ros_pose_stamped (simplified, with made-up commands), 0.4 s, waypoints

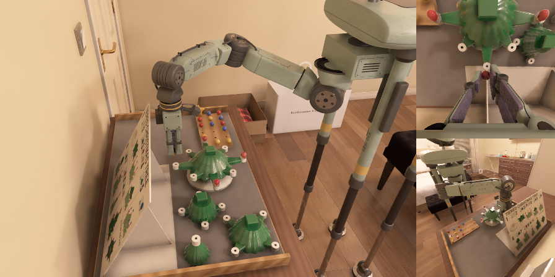R 775 106 148, 0 0 -100, 0 100 0, 17. Base. Camera 798 901 756, -13 -80 -59, -99 16 0
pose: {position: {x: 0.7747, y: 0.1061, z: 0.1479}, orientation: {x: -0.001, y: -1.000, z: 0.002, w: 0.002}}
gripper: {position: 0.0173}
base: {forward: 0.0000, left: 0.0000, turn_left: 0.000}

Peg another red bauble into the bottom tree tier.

pose: {position: {x: 0.7770, y: 0.1092, z: 0.1308}, orientation: {x: -0.002, y: -1.000, z: 0.001, w: -0.001}}
gripper: {position: 0.0117}
base: {forward: -0.0002, left: -0.0002, turn_left: 0.000}
